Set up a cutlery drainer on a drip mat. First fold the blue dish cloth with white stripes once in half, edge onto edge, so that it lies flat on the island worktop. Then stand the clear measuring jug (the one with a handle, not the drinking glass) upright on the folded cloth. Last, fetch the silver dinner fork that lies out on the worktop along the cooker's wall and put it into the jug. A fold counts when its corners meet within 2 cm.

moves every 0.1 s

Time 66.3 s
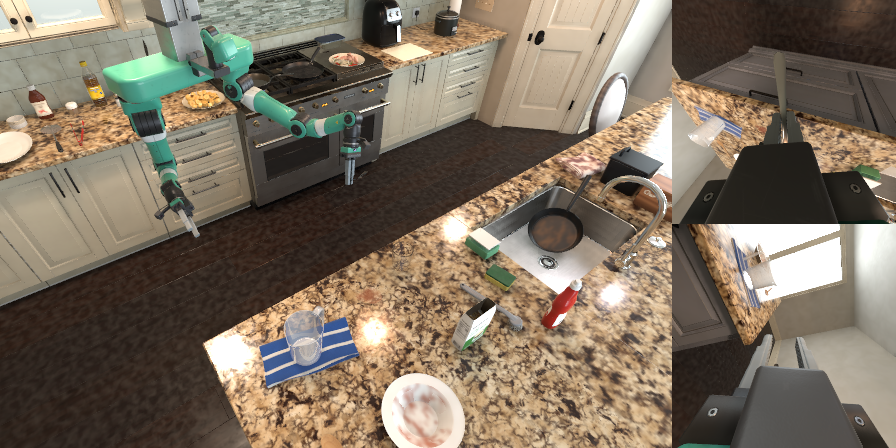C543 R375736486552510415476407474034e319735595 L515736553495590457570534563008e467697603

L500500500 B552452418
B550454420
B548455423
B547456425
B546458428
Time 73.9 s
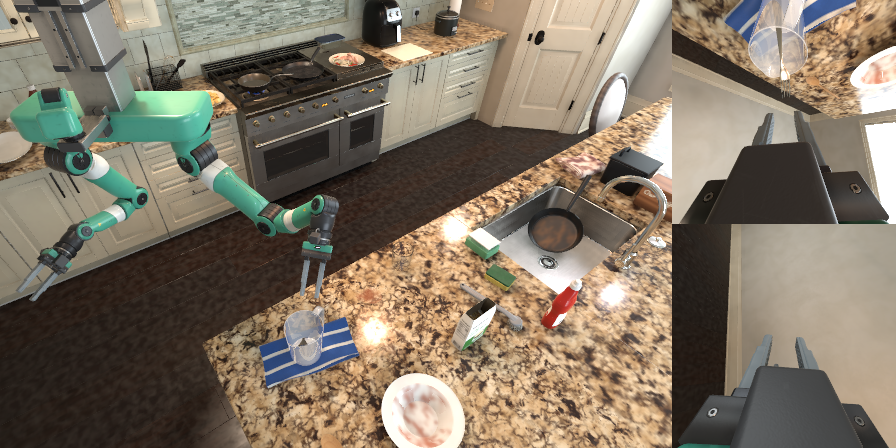C543 R270736423477510403464407499034e306735540 L483719411483569429599511487029e450708478

hold
hold
hold
hold
hold
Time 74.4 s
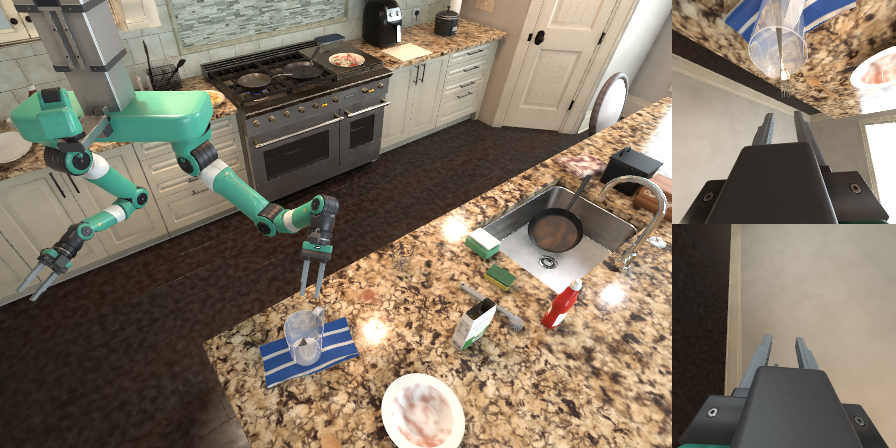C543 R270736423477510403464407499034e306735540 L483719411483569429599511487029e450708478

done
